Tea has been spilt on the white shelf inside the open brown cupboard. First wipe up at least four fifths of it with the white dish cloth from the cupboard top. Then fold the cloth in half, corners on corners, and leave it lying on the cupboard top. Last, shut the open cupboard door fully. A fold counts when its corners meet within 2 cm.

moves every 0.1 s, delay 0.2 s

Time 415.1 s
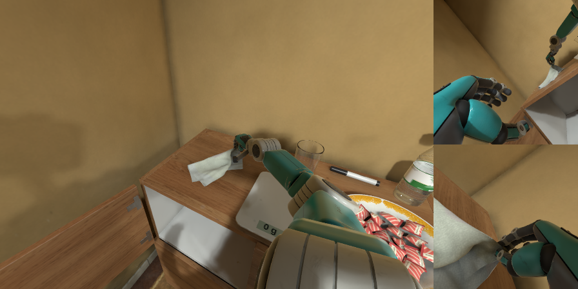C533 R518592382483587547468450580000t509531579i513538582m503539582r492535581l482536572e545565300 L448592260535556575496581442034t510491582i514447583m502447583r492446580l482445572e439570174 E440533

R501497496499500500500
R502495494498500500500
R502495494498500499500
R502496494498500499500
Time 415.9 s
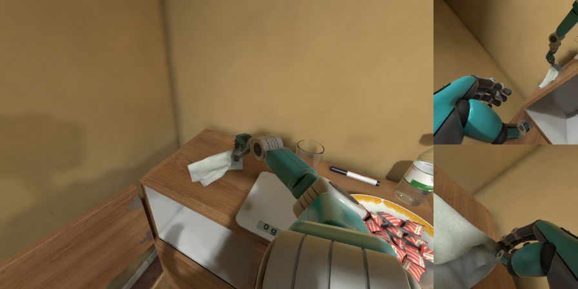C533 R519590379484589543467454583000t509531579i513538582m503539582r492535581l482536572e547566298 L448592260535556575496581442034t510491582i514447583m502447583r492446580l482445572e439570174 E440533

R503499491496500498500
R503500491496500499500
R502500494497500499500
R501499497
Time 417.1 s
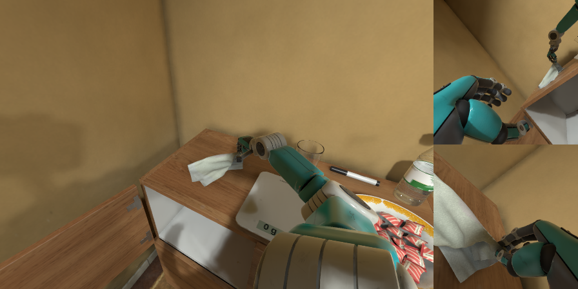C533 R520591374488593535466463586000t509531579i513538582m503539582r492535581l482536572e549566297 L448592260535556575496581442034t510491582i514447583m502447583r492446580l482445572e439570174 E440533

R500497496490505497500
R500497496489505497500
R501497495489505497500
R501498495489504497500
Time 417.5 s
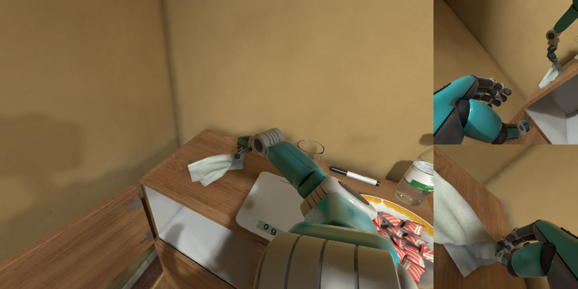C533 R521590373491596526469472591000t509531579i513538582m503539582r492535581l482536572e549564298 L448592260535556575496581442034t510491582i514447583m502447583r492446580l482445572e439570174 E440533

R501498495489504497500
R501497496490504497500
R501497497494503498500
Ri500491497
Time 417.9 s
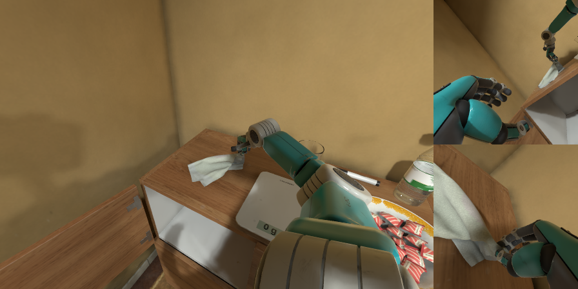C533 R521590372497599510475489596000t509531579i513538582m503539582r492535581l482536572e547560301 L448592260535556575496581442034t510491582i514447583m502447583r492446580l482445572e439570174 E440533

hold
Rr500499500
Rt503511495m500497499
Ri500491496
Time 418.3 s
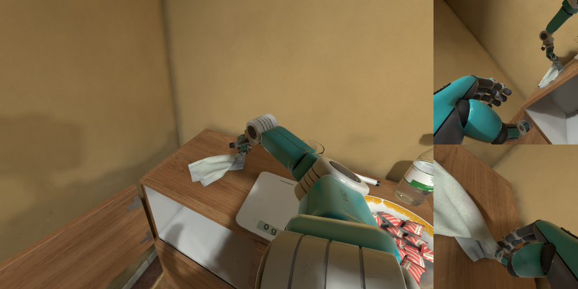C533 R521590371499600505477495597000t508531579i513538583m503539582r492535581l482536572e547558302 L448592259535556575496581442034t510491582i514447583m502447583r492446580l482445572e439570174 E440533

hold
hold
hold
hold
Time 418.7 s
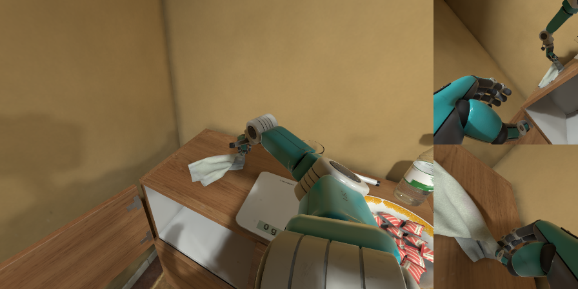C533 R521590371499600505477495597000t508531580i514538582m503539582r492534581l482536572e547558302 L448592259535556575496581442034t510491582i514447583m502447583r492446580l482445572e439570174 E440533

hold
hold
hold
hold
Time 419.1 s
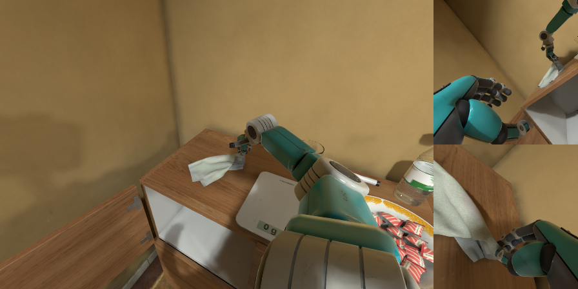C533 R521590371499600505477495597000t508531579i514538582m503540582r492534581l482536572e547558302 L448592259535556575496581442034t510491582i514447583m502447583r492446580l482445572e439570174 E440533

hold
hold
R500500498507499502500
R501500498514497503500
